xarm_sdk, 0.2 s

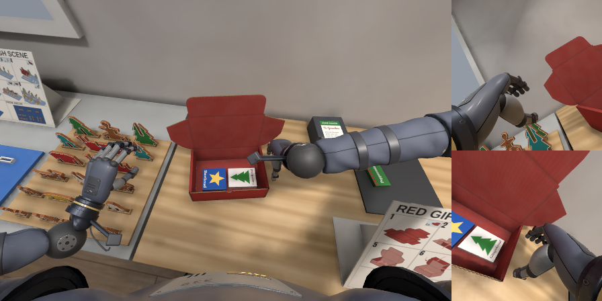R 435 -150 917, 1 0 -100, 100 -2 0, 79, tips 16 0 125, 21 94 126, 4 93 126, -12 94 122, -27 94 107. L 401 253 998, 82 -28 -50, -48 16 -86, 55, tips 15 -12 124, 21 -82 125, 4 -82 125, -13 -82 122, -28 -84 109. Base. Head 0 56. Camera 122 0 1449, 57 0 -82, 0 -100 0
right.set_servo_cartesian([434.6, -150.0, 917.2, 179.7, -0.3, 88.7])
right.set_gripper_position(697)
right.move_thumb(15.5, -0.2, 124.8)
right.move_index(20.8, 93.6, 125.7)
right.move_middle(4.5, 93.4, 125.7)
right.move_ring(-12.4, 94.1, 121.8)
right.move_little(-27.3, 94.4, 107.3)
left.set_servo_cartesian([401.4, 253.4, 998.3, -120.2, -0.2, -109.0])
left.set_gripper_position(487)
left.move_thumb(15.4, -11.6, 124.3)
left.move_index(21.4, -81.5, 125.0)
left.move_middle(4.3, -81.7, 125.0)
left.move_ring(-12.8, -81.8, 121.9)
left.move_little(-27.8, -84.2, 108.8)
base.move(0.0, 0.0, 0.0)
head.move(0.0, 55.5)

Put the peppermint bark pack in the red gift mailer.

right.set_servo_cartesian([435.0, -205.1, 920.3, 180.0, 0.0, 84.6])
right.move_thumb(15.4, -0.3, 124.8)
right.move_index(20.7, 93.2, 125.6)
right.move_middle(4.5, 93.6, 125.7)
right.move_little(-27.5, 95.6, 107.1)
left.set_servo_cartesian([401.3, 253.7, 998.4, -120.2, -0.2, -109.0])
left.set_gripper_position(488)
left.move_index(21.3, -81.7, 125.0)
left.move_ring(-12.8, -81.6, 121.9)
left.move_little(-27.8, -84.4, 108.8)
